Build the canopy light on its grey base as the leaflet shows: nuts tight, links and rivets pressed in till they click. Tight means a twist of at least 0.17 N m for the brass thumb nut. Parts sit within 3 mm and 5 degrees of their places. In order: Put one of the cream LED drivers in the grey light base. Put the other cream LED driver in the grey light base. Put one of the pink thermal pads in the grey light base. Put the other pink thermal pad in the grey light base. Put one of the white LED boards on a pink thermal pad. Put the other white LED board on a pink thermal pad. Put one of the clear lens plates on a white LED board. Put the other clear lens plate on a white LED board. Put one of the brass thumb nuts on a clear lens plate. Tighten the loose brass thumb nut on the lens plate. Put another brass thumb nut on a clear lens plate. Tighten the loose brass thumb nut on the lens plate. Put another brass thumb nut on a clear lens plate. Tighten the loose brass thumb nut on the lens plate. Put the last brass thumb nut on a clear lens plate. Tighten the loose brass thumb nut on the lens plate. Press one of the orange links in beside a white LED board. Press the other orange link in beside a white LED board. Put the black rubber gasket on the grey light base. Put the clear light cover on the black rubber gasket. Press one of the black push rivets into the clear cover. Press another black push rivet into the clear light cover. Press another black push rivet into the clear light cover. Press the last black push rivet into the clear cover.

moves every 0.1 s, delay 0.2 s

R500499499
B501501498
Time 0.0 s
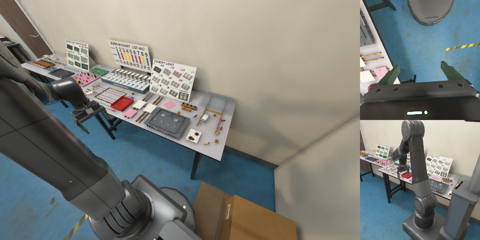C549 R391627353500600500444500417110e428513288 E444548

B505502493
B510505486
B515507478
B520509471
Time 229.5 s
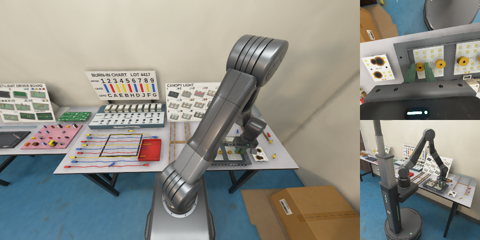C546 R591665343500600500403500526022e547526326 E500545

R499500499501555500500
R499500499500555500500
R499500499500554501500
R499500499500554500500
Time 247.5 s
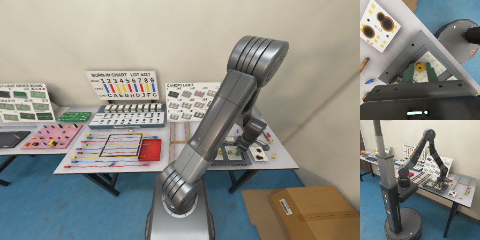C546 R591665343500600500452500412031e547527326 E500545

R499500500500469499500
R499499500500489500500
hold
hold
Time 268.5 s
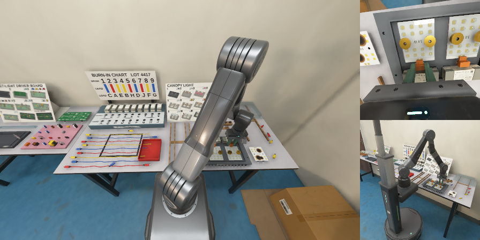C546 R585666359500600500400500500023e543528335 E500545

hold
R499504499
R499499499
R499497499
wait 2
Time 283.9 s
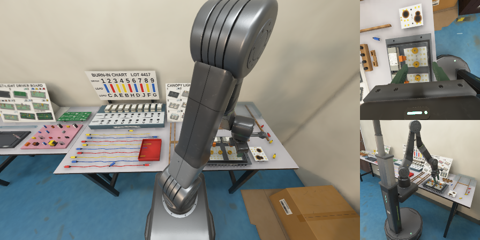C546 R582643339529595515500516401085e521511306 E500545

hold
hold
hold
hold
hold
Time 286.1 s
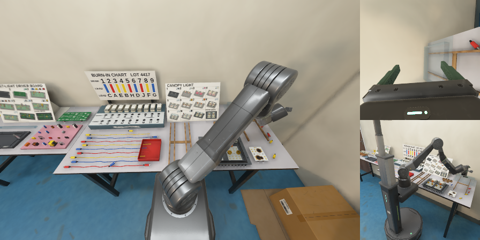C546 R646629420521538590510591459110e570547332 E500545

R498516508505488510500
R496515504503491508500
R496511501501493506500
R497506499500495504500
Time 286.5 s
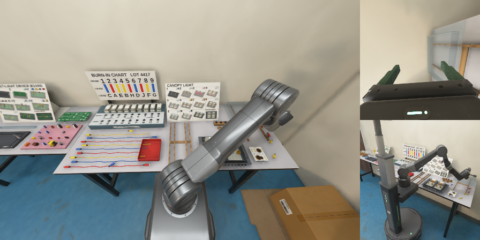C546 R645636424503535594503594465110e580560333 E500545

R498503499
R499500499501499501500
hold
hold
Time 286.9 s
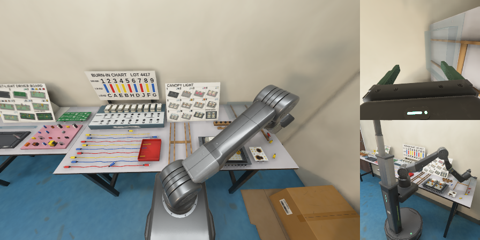C546 R645638424497534594501594466110e583563333 E500545

hold
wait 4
R499502508
R499507519
R499512528
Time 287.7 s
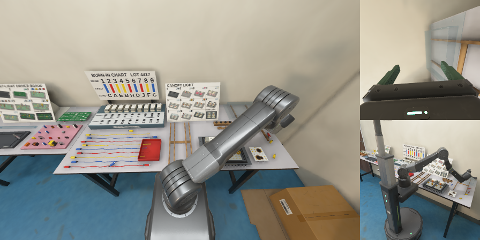C546 R645638425497534594501594466110e583565334 E500545

R499514531500501500500
R499513528
R499511522
R499511511
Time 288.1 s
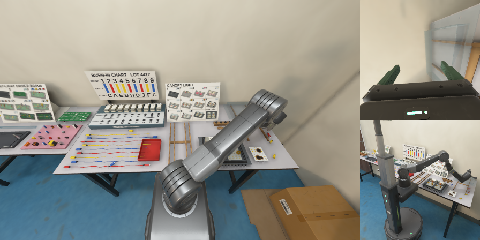C546 R645644438497534594501594466110e583574341 E500545

R499510503
R500504499
hold
hold
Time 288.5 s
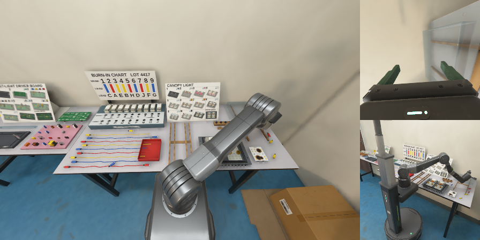C546 R645648442498534594501594466109e584578344 E500545

R503502497
R507502494
R510502491
R509502489
R506502488
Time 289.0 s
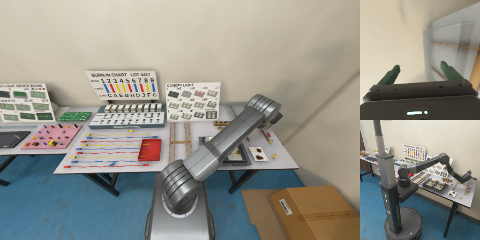C546 R648648440497534594500594466109e586580342 E500545

R502502486
R500501485
R500500486
R499495488
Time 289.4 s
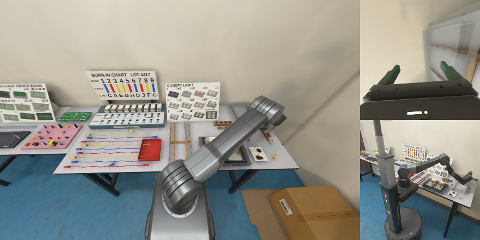C546 R649648436498533594501594467109e587578340 E500545

R499489488
R499487476
R500491463
R500494464
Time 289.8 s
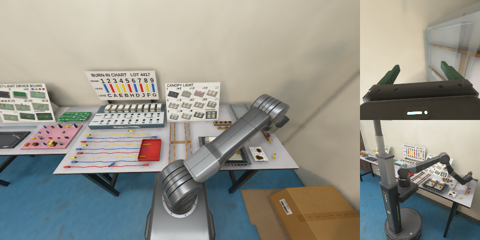C546 R649645428498534594501594466110e586573335 E500545

R500496473
R499497486
hold
hold
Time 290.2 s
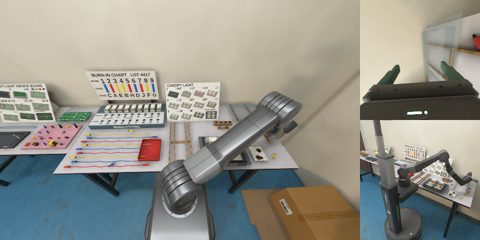C546 R650643417498534594501594466110e587567329 E500545

hold
R494509499
R489520498
R486528498501500500500
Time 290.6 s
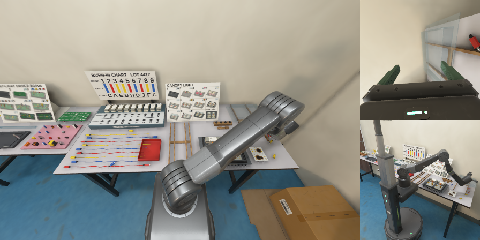C546 R649644416498534594501594466110e587568329 E500545

R486530498502501500500
R490524499
R495514501501500500500
R498510506502500500500
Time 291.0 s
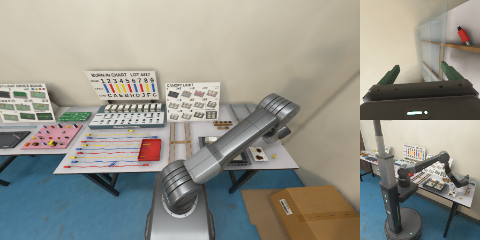C546 R644656416498532595500595468110e588573332 E500545

R499507510503500500500
R499504512504500500500
R499500512505500500500
R499499510508500500500
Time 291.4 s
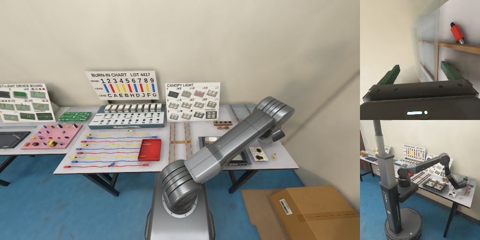C546 R644661419498529596500596471110e589578335 E500545

R499498507509500500500
R499498503506500500500
hold
hold
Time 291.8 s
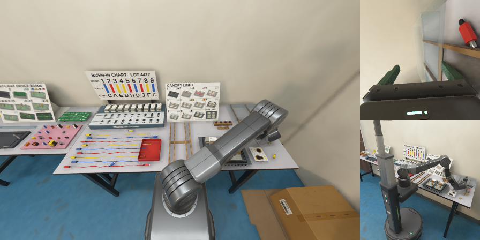C546 R643661423498518598500598482110e589583338 E500545

hold
R499499499500500500460
R499499499500500500460
R499499499500500500460
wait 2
R499498500500500499460
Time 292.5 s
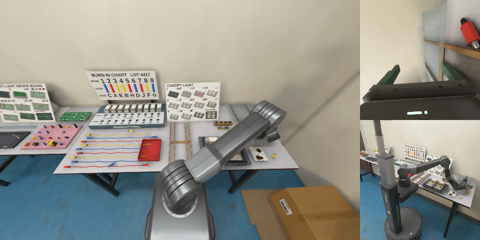C546 R643661423498518598500598482100e589583338 E500545

R499498500500500499460
R499498499500500500460
R499499499500500500490
R499499499500500500490
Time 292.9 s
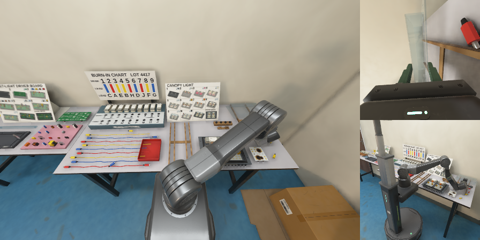C546 R643661424498518598501598482040e589583338 E500545

R499499499500500500490
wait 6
R499491493
R499483486
R500473478501500500500
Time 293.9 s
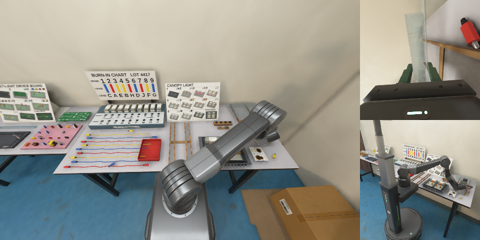C546 R643660422498519598500598481040e589582337 E500545

R499469472
R497465464
R493463458
R485466455501500500500
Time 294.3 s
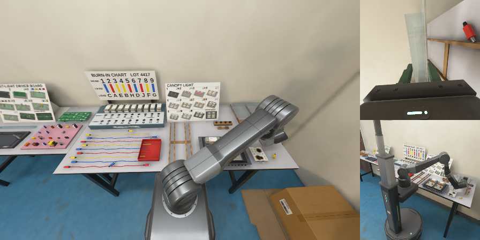C546 R642646408498519598500598481040e588569329 E500545

R476472455
R469478456500500500500
R465482457
R461486458
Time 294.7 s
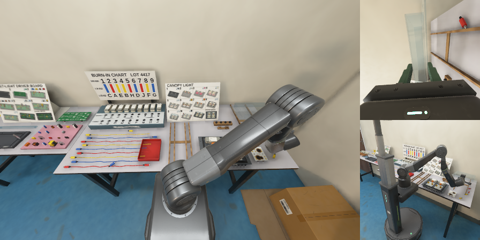C546 R634636391499520598500598480040e582551316 E500545

R459490460500500500500
R457493461
R455495462500500500500
R455496463500500500500
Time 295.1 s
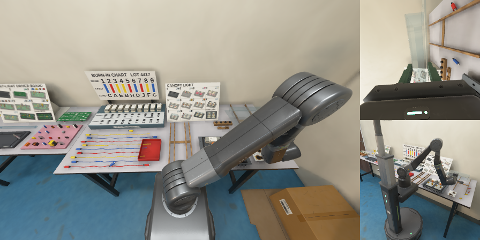C546 R616631373499521598500598479040e575539306 E500545

R455496464500500500500
R456496464500500500500
R456497464500500500500
R458499466500500500500
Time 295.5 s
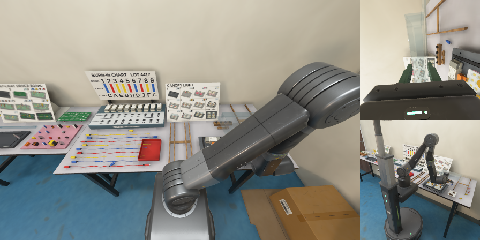C546 R597630356500523597500597477040e568531296 E500545

R460502468500500500500
R463505470500500500500
R466509473500500500500
R472516478
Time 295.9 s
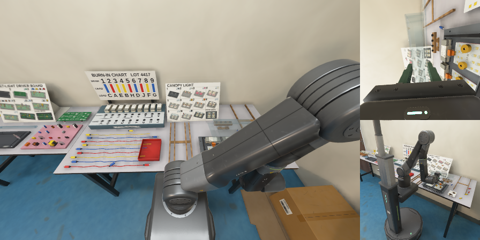C546 R579631342500524597500597476040e564528284 E500545

R478522484
R487523491
R494521497500500500500
R498513500
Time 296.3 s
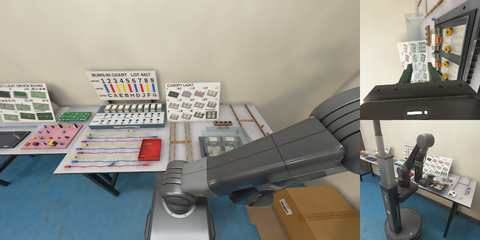C546 R570639334500524597500597476040e573535275 E500545

hold
hold
hold
R499499500
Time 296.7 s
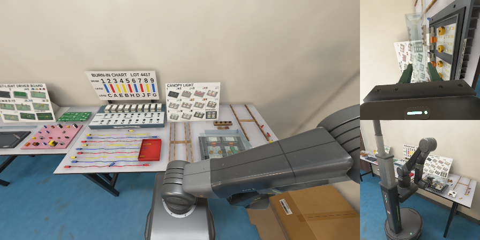C546 R570643334500525597500597475040e576538274 E500545

R499500500502500500500
R500507501503500501500
R502515501504500502500
R502519502505499502500
R502520501504499501500
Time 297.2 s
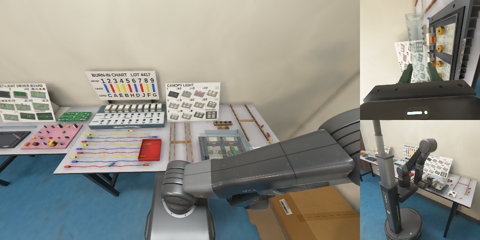C546 R570645334500523597499597477040e581544273 E500545

R501515501503500501500
R500509501
R498504501
R498501500
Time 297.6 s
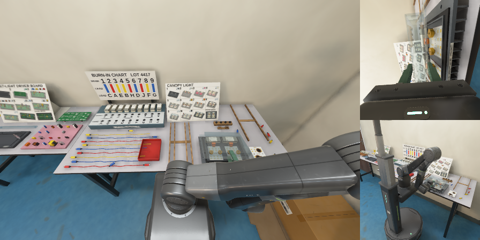C546 R571654334499518598497598482040e589554272 E500545

R497499499
R496499498
R495499497
R496499498
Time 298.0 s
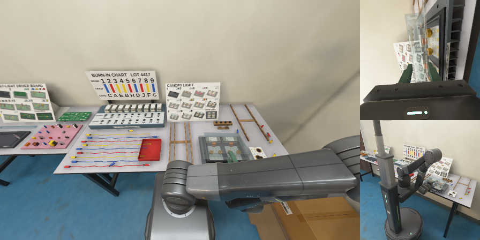C546 R570654334499518598497598482040e590555271 E500545

R497499499
R497499499
R496501499500499498500
R496502499500499497500
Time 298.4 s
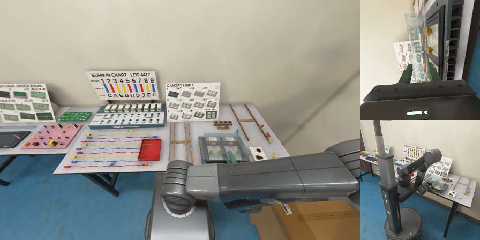C546 R570654333500518598497598482040e590556270 E500545

hold
hold
R499499498
R501499498
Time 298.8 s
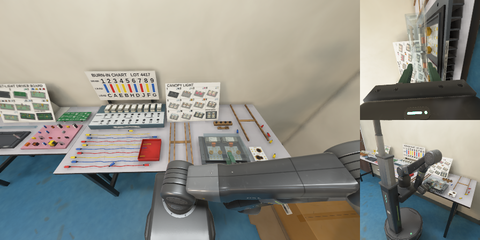C546 R569655333501518598500598482040e590557270 E500545

hold
hold
R500499499500500500534
hold
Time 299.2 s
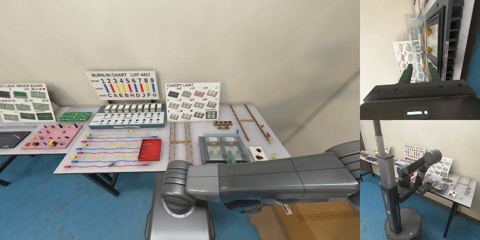C546 R570655333500518598500598482040e590556270 E500545

hold
hold
hold
hold
R499500499
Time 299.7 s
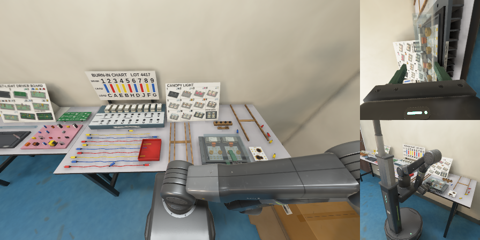C546 R570655333500518598500598482074e590556270 E500545

R499501497
R499502496
R499503495
R499503494
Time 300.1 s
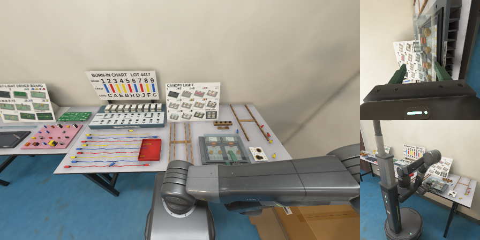C546 R570655332500518598500598482074e590557267 E500545

R499502494
R499502495
R499501494
R499500494
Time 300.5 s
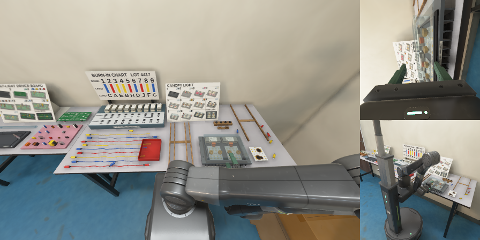C546 R570657329500518598500598482074e590558263 E500545

R499500496
hold
hold
hold
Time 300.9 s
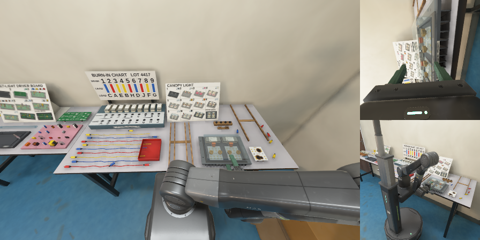C546 R570657327500518598500598482074e589558260 E500545

hold
hold
R500500502
hold
R499500502
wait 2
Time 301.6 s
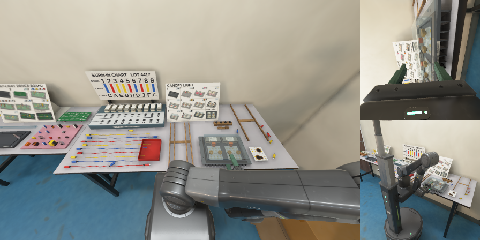C546 R570657328500518598500598482074e589558261 E500545

R500495493499500500503
R502488487498500500517
R505476490496500500500
R508465497493500500530
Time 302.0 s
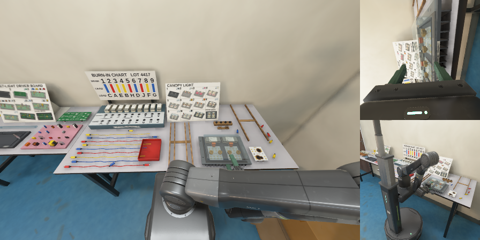C546 R570655325500519598500598481074e585554257 E500545

R509461500492500500500
R508462499493500500506
R507469499495500500500
R505478500496500500500
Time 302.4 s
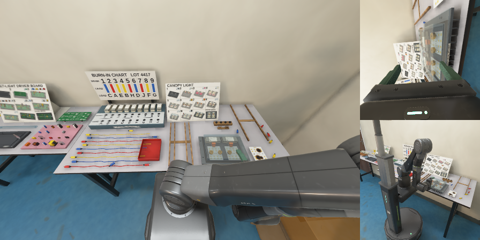C546 R574640323500529596500596471110e565530265 E500545

R503488500
hold
hold
R499500501
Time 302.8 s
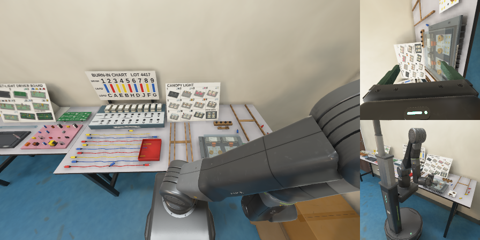C546 R576632323500534594500594466110e556524268 E500545

R499499502499500499480
R499498507496500496500
R499497513493500492460
R499497521489499489500
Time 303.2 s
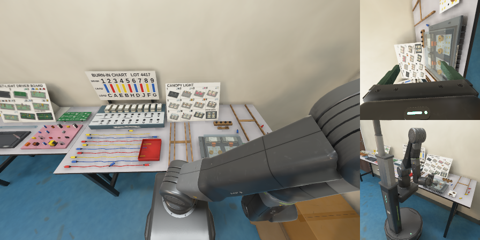C546 R576632323500535594501594465110e554523270 E500545

R499498528485498486470
R499500536483497483500
R500501542483496482480
R500501544484496483500
